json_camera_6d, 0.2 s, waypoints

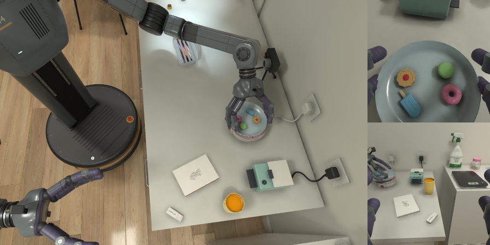R -230 217 599, 99 -4 12, 9 89 -44, 151, tips 22 -87 176, 22 87 176, -22 87 176, -22 -87 176. L 261 -4 922, 16 91 38, -97 23 -13, 118, tips 22 68 176, 22 -68 176, -22 -78 174, -22 78 174. Camera 1664, 1 -41 -91
{"right": {"position": [-0.230, 0.217, 0.599], "rotation": [0.090, -0.445, -0.891, 0.087, 0.895, -0.438], "gripper": 0.151, "thumb": [0.022, -0.087, 0.176], "index": [0.022, 0.087, 0.176], "middle": [-0.022, 0.087, 0.176], "ring": [-0.022, -0.087, 0.176]}, "left": {"position": [0.261, -0.004, 0.922], "rotation": [0.201, 0.346, -0.916, -0.966, 0.227, -0.126], "gripper": 0.118, "thumb": [0.022, 0.068, 0.176], "index": [0.022, -0.068, 0.176], "middle": [-0.022, -0.078, 0.174], "ring": [-0.022, 0.078, 0.174]}}

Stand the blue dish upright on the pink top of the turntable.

{"right": {"position": [-0.231, 0.217, 0.599], "rotation": [0.089, -0.445, -0.891, 0.086, 0.895, -0.439], "gripper": 0.151, "thumb": [0.022, -0.087, 0.176], "index": [0.022, 0.087, 0.176], "middle": [-0.022, 0.087, 0.176], "ring": [-0.022, -0.087, 0.176]}, "left": {"position": [0.261, -0.003, 0.924], "rotation": [0.202, 0.346, -0.916, -0.965, 0.232, -0.125], "gripper": 0.118, "thumb": [0.022, 0.068, 0.176], "index": [0.022, -0.069, 0.176], "middle": [-0.022, -0.024, 0.174], "ring": [-0.022, 0.023, 0.174]}}
